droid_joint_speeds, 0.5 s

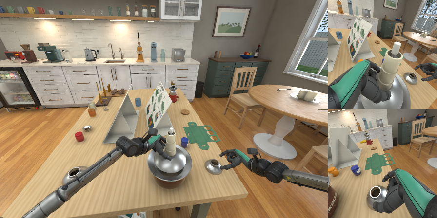R joints 52 79 -87 90 -113 -5 -108, 508 -390 67, 34 63 -70, 88 -48 0, 43, tips 15 7 124, 15 86 126, 6 44 74, -10 40 66, -22 39 60. L joints 49 19 -59 85 53 -41 52, 533 -116 156, -16 -69 -71, -98 22 1, 35, tips 15 -12 125, 15 -80 125, 6 -45 62, -10 -43 56, -22 -42 51. Torso joints 298. Base. Camera 123 -16 619, 86 -15 -49, -17 -99 1

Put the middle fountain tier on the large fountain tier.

[-0.01, 0.00, 0.01, 0.00, 0.01, 0.00, -0.02, 0.55, 0.000, 0.000, 0.000, 0.000, 0.000, 0.000, 0.000, 0.000, 0.000, 0.000, 0.000, 0.000, 0.000, 0.000, 0.000, 0.04, 0.13, 0.05, 0.11, 0.13, -0.07, -0.04, 0.47, 0.000, 0.021, 0.000, 0.000, -0.023, 0.000, 0.000, 0.004, 0.018, 0.000, 0.003, 0.013, 0.000, 0.003, 0.008, 0.000, 0.000, 0.000, 0.000]
